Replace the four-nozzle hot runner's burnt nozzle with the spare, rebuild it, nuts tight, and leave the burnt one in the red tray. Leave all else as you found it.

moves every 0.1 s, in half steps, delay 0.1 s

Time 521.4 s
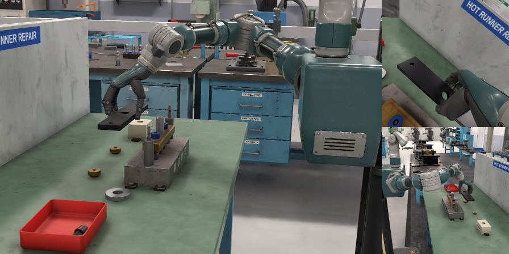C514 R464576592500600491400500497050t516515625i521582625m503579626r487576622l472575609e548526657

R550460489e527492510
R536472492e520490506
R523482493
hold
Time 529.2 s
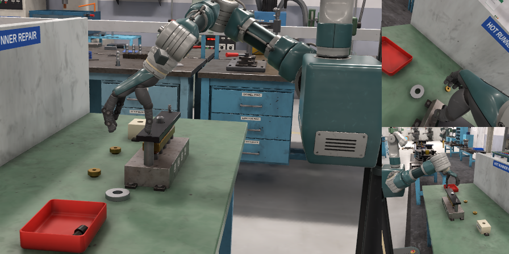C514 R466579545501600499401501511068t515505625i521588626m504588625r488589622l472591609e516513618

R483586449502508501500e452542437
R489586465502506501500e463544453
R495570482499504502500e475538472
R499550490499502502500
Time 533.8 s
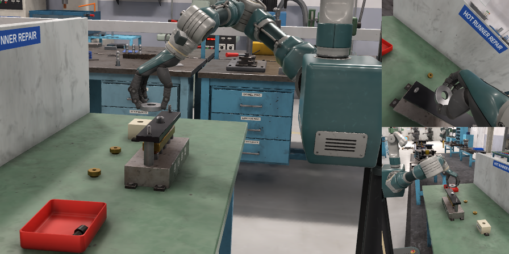C514 R481568580500600499401500517045t515518624i521578626m504579625r488573622l472575609e545515650

R525520554e552534545
R515514528e529522525
R506506509e514510511
hold
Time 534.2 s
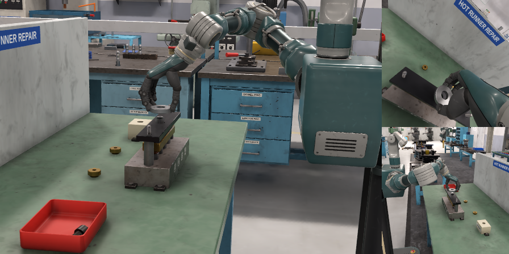C514 R484572589500600499401500517045t515518624i521578626m504579625r488573622l472575609e552520656

hold
hold
R501498498
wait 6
R501506498
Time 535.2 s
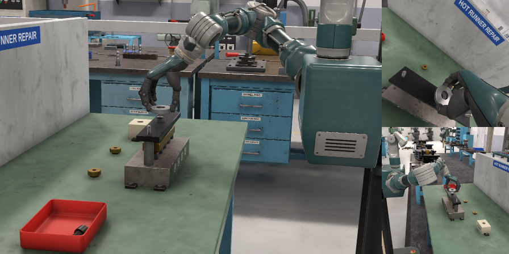C514 R484572588500600500401500517045t515518624i521578626m504579625r488573622l472575609e552519656

R498514499
R498522499
R498522499
R501522498
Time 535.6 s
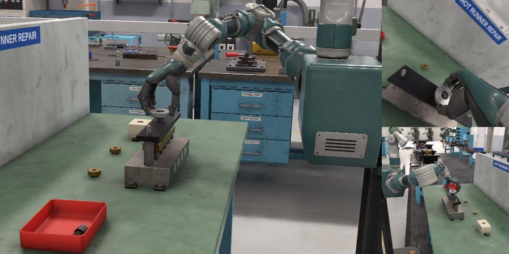C514 R483576589500600499401500517045t515518624i521578626m504579625r488573622l472575609e551521656

R502520497
R502514497
hold
Rt503527493i499482496m500491498l500499500
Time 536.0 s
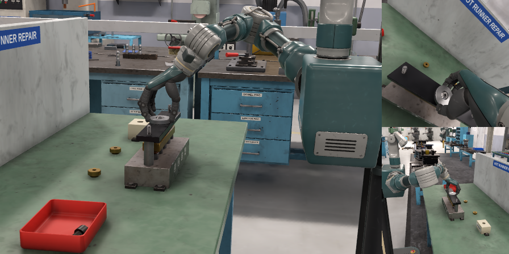C514 R483579589500600500401500517045t515518624i521578626m504579625r488573622l472575609e550522656

hold
hold
R501498498t501514498i500491499m500495499
Rt499500500i500500501m501500500l500501500
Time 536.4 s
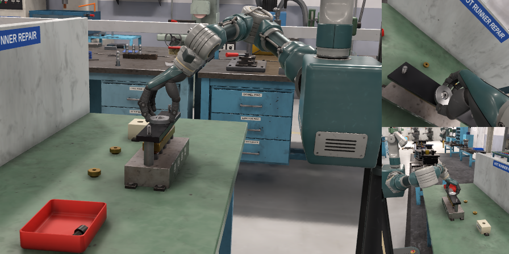C514 R483579589500600500401500517046t516517624i521578626m503579625r488573622l472574609e550522656

Rt500499500i500501500m500501500r500501500l500502500
Rt500499500i500501500m500502500r500502500l500503500
Rt500499500i500502500m500502500r500503500l500503500
Rt500498500i500503500m500503500r500504500l500503500
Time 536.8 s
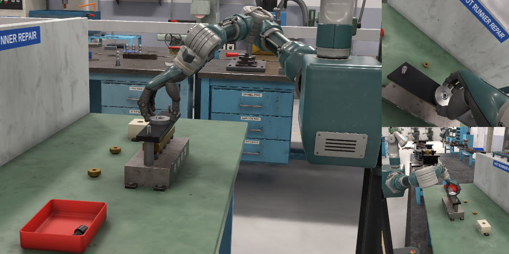C514 R483578589500600499401500517051t515515625i522580626m504581625r488575622l472577609e550522657

Rt500490500i500507500m500508500r500512500l500512500
Rt500488500i500510500m500511500r500515500l500514499
Ri499507500m500507500
Rt500496500m500502500
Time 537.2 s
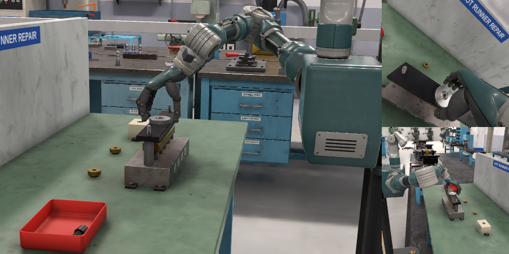C514 R483578589500600500401500517071t515504625i521590626m504591625r488589622l472591609e550522657

Ri500500499
Rl500501500
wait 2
R501476498
R499452497t500501500i500496500m500497500r500498500l501498501
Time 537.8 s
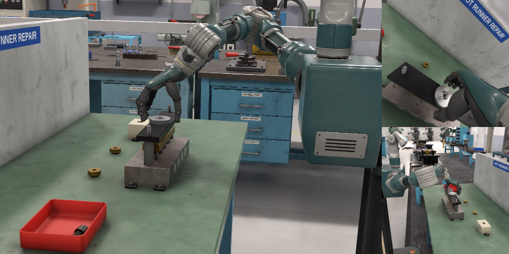C514 R483577589500600499401500517072t515503625i521590625m504591626r488591622l472592608e550522656

R488448493t500506500i500491500m500492500r500493500l501492501
R472468485500498500500t500510500i500487500m500488500r500489500l500489501e484480485
R443494474500492500500t500510500i500488500m500488500r500489500l500488500e463486477
R421512464500486500500t500509500i500495500m500495500r500490500l500496500e443494467
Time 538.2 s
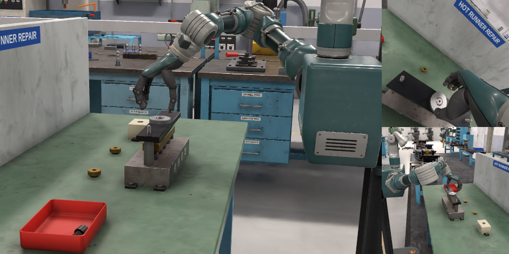C514 R478570586500600499401500515051t515511625i521577625m504579626r488580622l473580609e547518653

R410530460500484500500t500509500i500496500m500495500r500495500l500496500e432508462
R411540458499482502500t500504499i500496499m500497499r500497500e434518463
R414552460501482503500t500500499i500498500l500499500e435528464
R419560463501480503500t500501500m500499500l500499500e438532463
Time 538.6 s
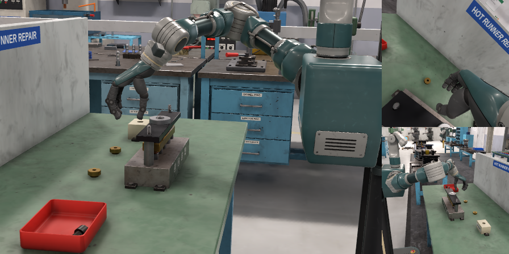C514 R460578578501600499400501503040t515518624i521572625m504574625r488575622l472577609e533521645

R425568465501480503500t500512499i500496500m500497500e441538463
R433576467499482502500t500502500i500501500m500499500e448544467
R448580474499484502500t500499500i500501500e454548471
R462578481499488502500e467546481
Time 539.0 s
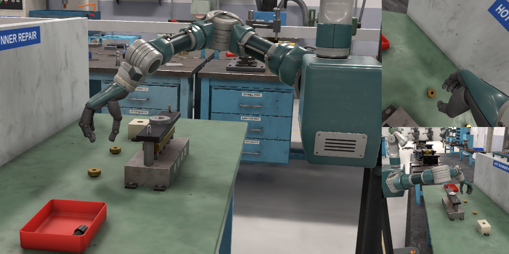C514 R446593572501600499400501490035t515522624i521573625m504573625r488574622l472576609e523528638

R480564490e479536489
R493548493501496503500
R499524497
R501508498500500500500
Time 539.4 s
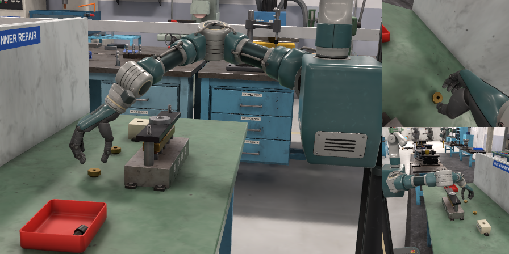C514 R443603571500600500401500486037t515520624i521573625m504573625r488574622l472576609e519534636

hold
hold
hold
R505510496
R506522494t500502500i500499500m500498500r500498500l500498500
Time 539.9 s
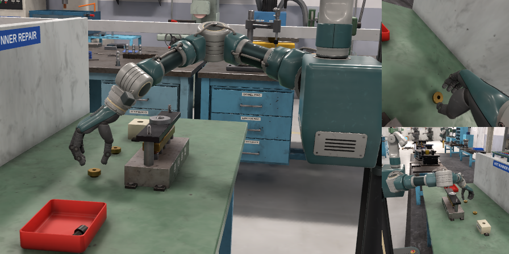C514 R442603571500600499401500487037t515520624i521573625m504573625r488574622l472576609e519534636

R506536494t500505499i500498500m500499500
R502540497t500501500i500499500
R502528497t500506499i500497500m500499500
Rt500498500i500501500m500501500
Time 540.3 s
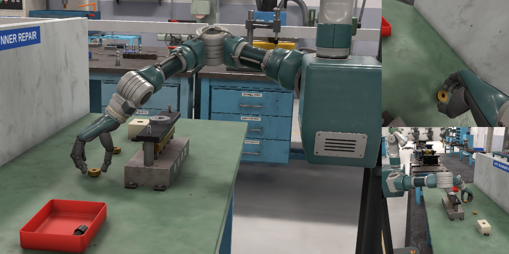C514 R443610570501600499401500487033t515523624i521571625m504572625r488572622l472574609e518538636

Rt500505500i500498500m500499500
Rt500500501m500498501r500496500l500498500
R501500498t500502500i500496500m500496500r500494500l500495500
Rt500503500i500496500m500495500r500494500
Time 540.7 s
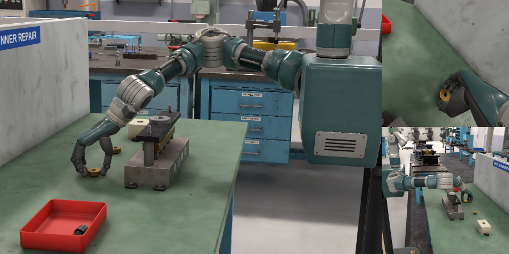C514 R443610570500600499401500487029t515526624i521569625m504570625r488570622l472573609e518538636

Ri500496500m500495500r500494500l500495500
Rt500499500i500501500m500495500l500495500
Rt500504499i500498499m500500499
Rt501513497i499494499m501498499
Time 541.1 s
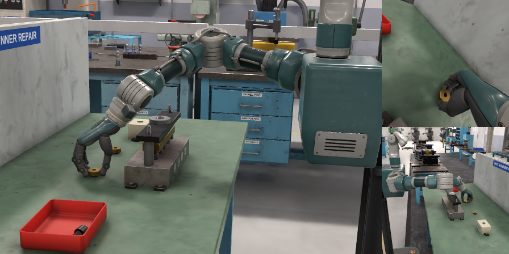C514 R443610570500600499401500487026t515525624i521568625m504566625r488563622l472566609e518538636

Rt501521494i499490498m501497499
Rt501520494m500495499
Rt501519494i500488497m500493498r500498500l500498500
Rm500492498
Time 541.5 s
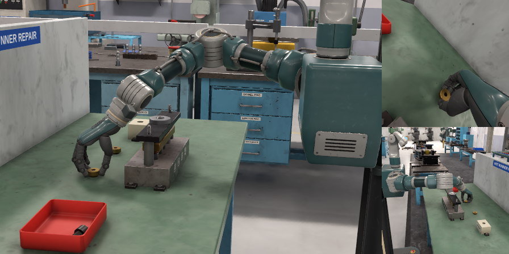C514 R443610570500600499401500487023t516529624i521567625m504568625r488563622l472565609e518538636

hold
hold
R501490498
R503474499500496500500
R505446496499472502500e518472513
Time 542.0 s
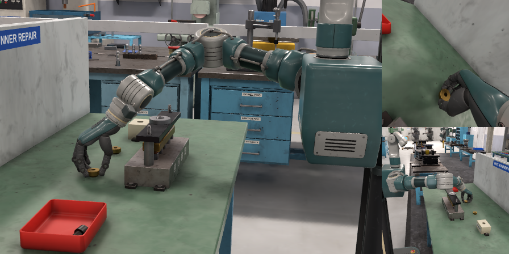C514 R443609570500600499401500487022t516529624i522566625m503567626r488561622l472563609e519537636

R510426495499446502500t500512497i499492498m501494498e527470524
R513428494501426503500t501513497
R516444493501420503500t501516495i499491497m501493497
R517456492499416502500t501519494i499489497e505546518
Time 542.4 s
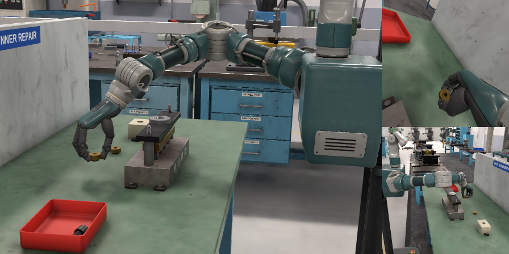C514 R445597570500600500413500451023t516529624i522566625m504567626r488561622l472563609e523534641

R520458491500412500500e495568508
R524458492500406500500
R531456489501396503500m500492497
R537454486501388503500
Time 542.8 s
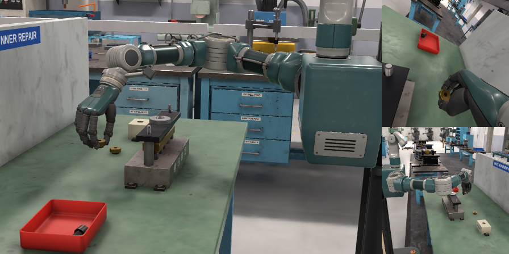C514 R449588569500600499457500410022t515529624i522566625m504567625r488561622l472563609e521545641

R541454483500384500500e454504442
R541456483500384500500e449490430
R544458483502382501500e450484421
R546462484502382501500e453484416
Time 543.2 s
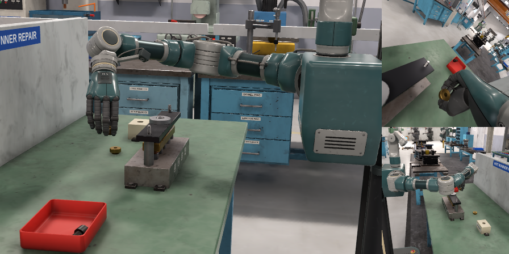C514 R457580566500600498534499406022t515529624i521566625m504567625r488561622l472563609e512544628

R548462483502382501500e460478418
R549462482502384501500e471446423
R555464480503388502500e490402433
R558462482503396502500e511366438
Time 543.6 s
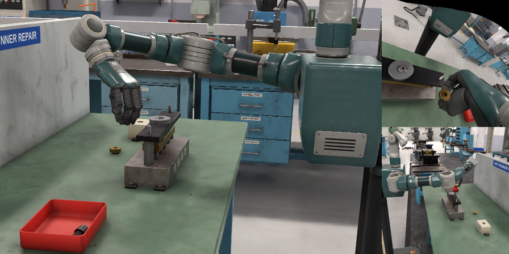C514 R466572563500600498591499459022t515529624i521566625m504567625r488561622l472563609e507534615

R556468486504424500500e519392458
R546476487503458499500e514440478
R529490492501482498500
R512496496500494500500
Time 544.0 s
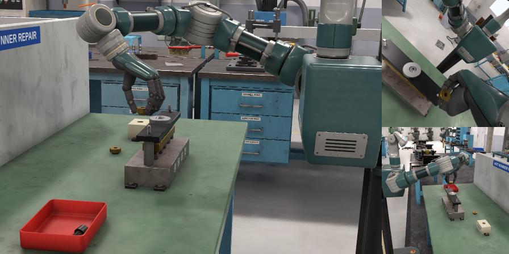C514 R476567560500600499600500504022t515529624i521566625m504567625r488561622l472563609e510518610

hold
hold
hold
R508520495
R511540493500498500500
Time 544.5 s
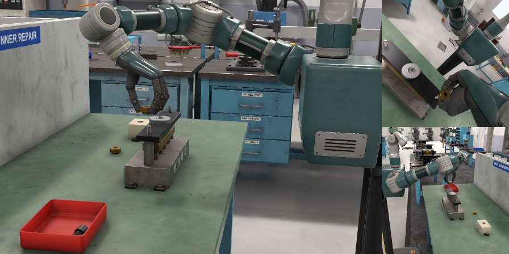C514 R477567560500600499600500505022t515529624i521566625m504567625r488561622l472563609e510519610

R510544495
R505534496
R502526497e496510500
R501522498500508500500e499504502
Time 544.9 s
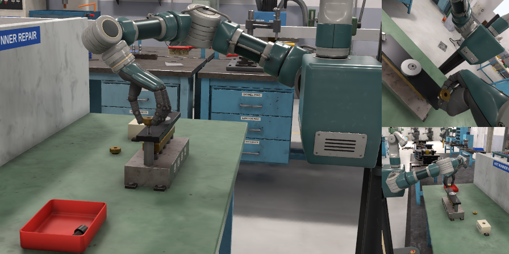C514 R478575559500600499600500506022t515529624i521566625m504567625r488561622l472563609e509523611

R503512499500546500500e509502527
R504504500500590500500e524504560
R504500500501614498500
R504498500501620498500e544530599
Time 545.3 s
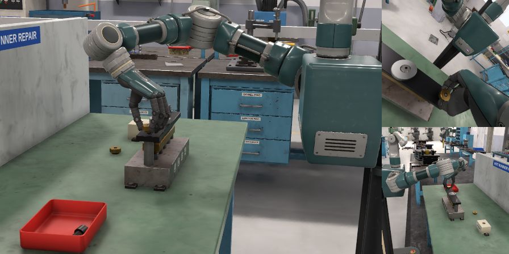C514 R478577560500600499595500467022t515529624i521566625m503567625r488561622l472563609e513523621

R504498500501622498500
R503498499498622499500
R504496498500622500500t504518495i499488496e577472577
R504496498500622500500
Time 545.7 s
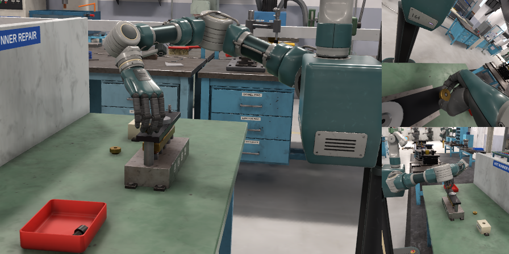C514 R479578559501600500540500409022t514530624i522566625m503568625r488561622l472563609e525524639

R504496498500618500500e580434538
R504496498499612502500
R502496497499604502500e565388475
R503496495500598500500
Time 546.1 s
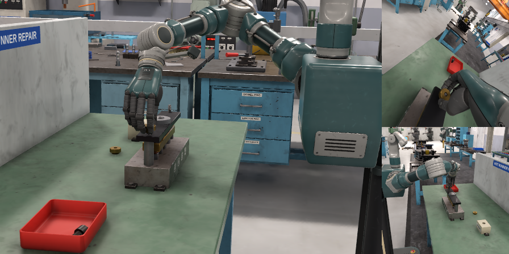C514 R479578559500600500463500407022t516530624i521567625m503568625r488561622l472563609e539508642

R503496495500590500500e555344383
R502496497500574500500
R503496499500558500500e534408389
R503496499501550498500e520452427
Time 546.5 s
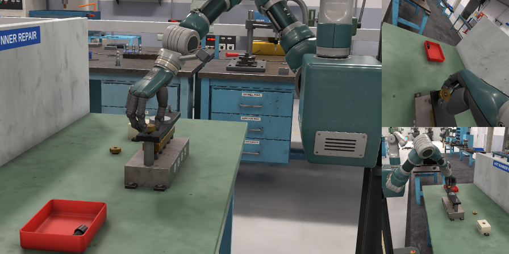C514 R479578558501600499419500441022t516530624i521567625m503568625r488561622l472563609e548482619

R503496499503548499500e512470444
R504496498503552499500t501516495e509474444
R502496497503568499500e498484451
R502498497503582499500e479498466
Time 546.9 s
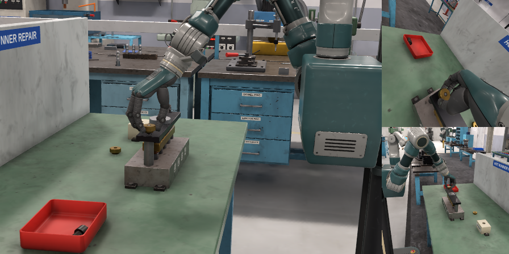C514 R479578558501600499404501473022t516530624i521567625m503568625r488561622l472563609e550477609

R499498497503596499500e458514476
R499498497503608499500e434528477
R499498497503618499500e415544477
R498498499501620498500e404560480
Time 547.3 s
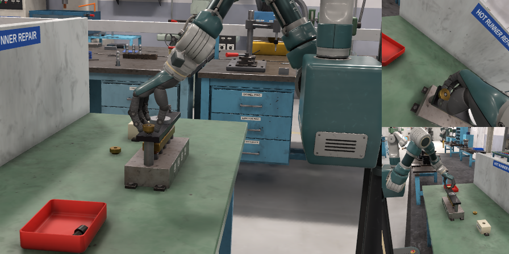C514 R479578558500600499408501540022t516530624i521567625m504568625r488561622l472563609e538482604

R498498499501620498500e401576485
R500498500501620498500e407582482
R499498502502620497500
R501498503502620497500
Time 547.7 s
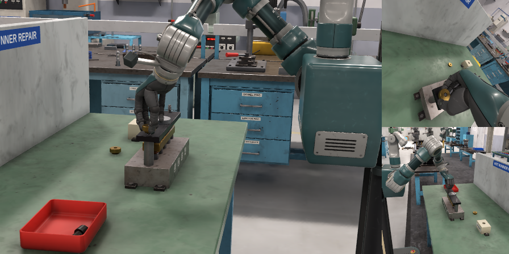C514 R478578558500600498467501595022t516529624i521566625m504567625r488561622l472563609e521496599

R501498503503614499500t500518494e474520448
R501498503503606499500
R502498501501594498500t500514496i499492498m501494498e499496450
R502498501498562499500t501505499i500497499m500498499e509484451
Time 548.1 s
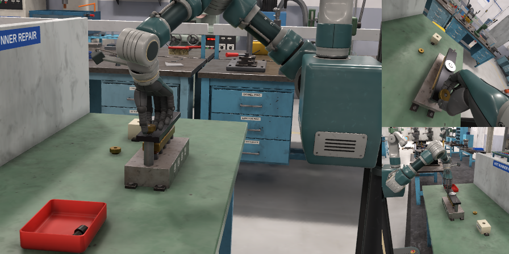C514 R478578559500600500543500591022t515529624i521566625m504567625r488561622l472563609e517499590

R501496498499530502500t501500500i500501500m500501500r500501500l500501500
Rt502499500i500502500m500501500r500502500l500502500e503494488
R501500498500494500500t501498500i500502500m500501500r500503500l500503500
R503500499502452501500t501498500i500502500m500502500r500503500l500503500e501500517
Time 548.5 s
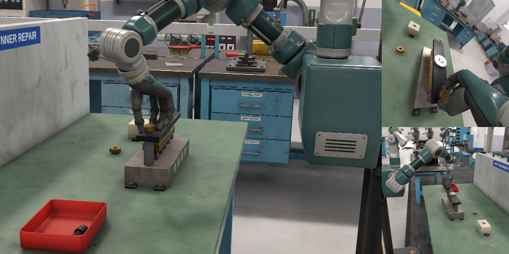C514 R478577559500600499560501580026t516527624i522568625m504569626r488562622l472565609e519496586

R506500499502410501500t500494500i500505500m500505500r500507500l500507500
R506498499499384502500r500510500l500510500
R505498496499380502500t499496500m500502500e519488559
R505500496500380500500e507510587
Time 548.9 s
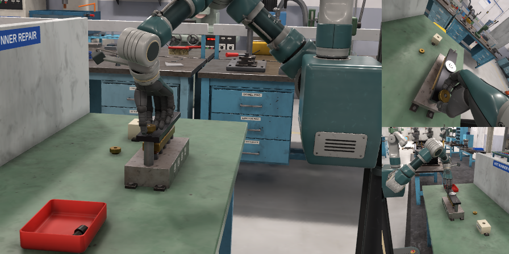C514 R478577559500600499504501600036t516522624i522573625m504574626r488571622l472574610e522493594

R504502498500380500500e507522601
R501500498499380502500
R504498498498380503500
R505498496498380503500e539524610
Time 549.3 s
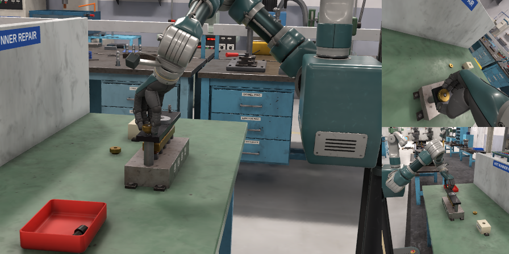C514 R478578558501600499429501570037t515521624i522573625m504573626r488574622l472576609e526497615

R505500496499380502500
R504500498499382502500e546550611
R503500499499384502500
R503498499498396503500
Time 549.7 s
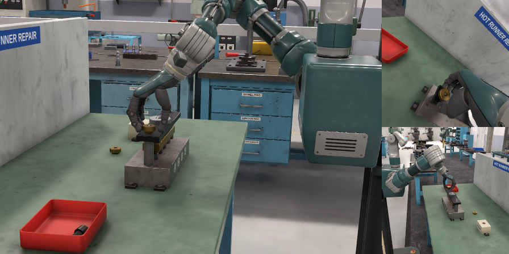C514 R479578558501600500400501495037t515521624i522573625m504573626r488574622l472576609e534506636

R500498500498406503500e526556564
R500498500499414502500
R498500499499416502500
R500500500499418502500
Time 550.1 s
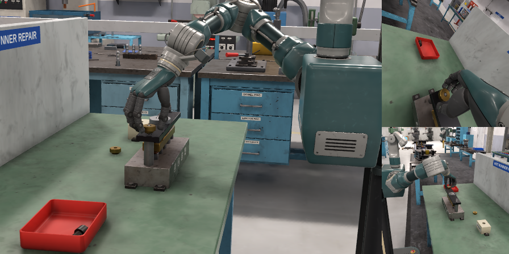C514 R479577559500600500424500436037t515521624i522573625m504573626r488574622l472576609e537517646

R500500500499416502500
R500500500499408502500
R501502498499402502500
R501502498501392503500
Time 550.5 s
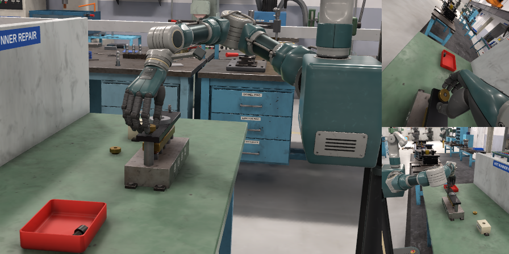C514 R479577559500600499474499404037t515521624i522573625m504573626r488574622l472576609e531531647

R501500498501384503500e433542448
R501500498501380503500
R501500498502378501500e427516416
R501500498502378501500
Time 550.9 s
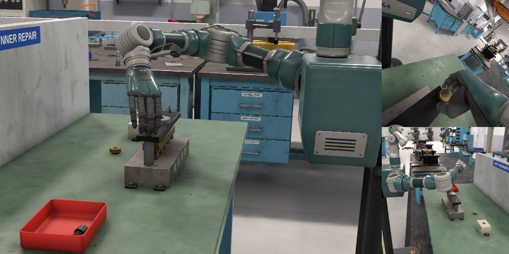C514 R479578559500600499550499413037t515521624i522573625m504573626r488574622l472576609e517538635

R499498497502378501500t500503500i499499500m500498500r500498500l500499500e441502406
R499500497501378503500t500507500i499493500m500494500r500494500l500493500e452488408
R498500499502382504500i500490500l500489500e467454413
R500500500503416502500t500502500i500496500m500494500r500494500l501495500e483450437
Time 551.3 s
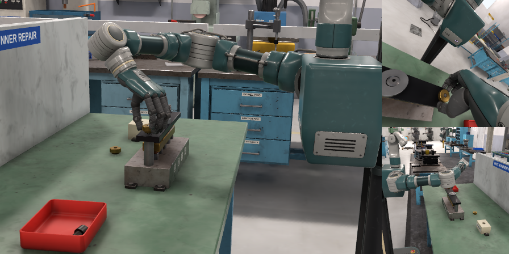C514 R478578559500600497598499479030t516524625i521569625m504569626r488570622l472572610e507536617

Rt499499500m500494500r500494500l501496500
Rt500507498i500496499m500499499r500494500l500497500
R500500500502500501500t501517496i500492498m501499499
Rt501515496i500493498
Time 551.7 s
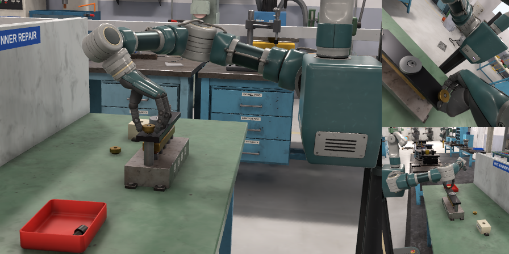C514 R478578559501600499600499506025t515526624i521566625m503566626r488563622l472565610e507532614

Rm501496498
Rt502513496i499493498m500495498
R503498499502516501500
R503498499502558501500
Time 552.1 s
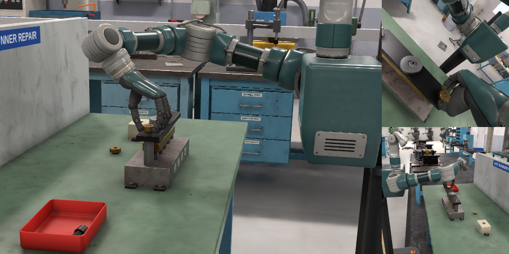C514 R478578559500600499600500505024t515527624i521566625m504567625r488562622l472564610e507532614

R503498499500598500500e531500567
R503498499498618499500
R503498499500622500500t502515496i499491498e555490589
R501498498501622498500t503517495i499490497m501494498
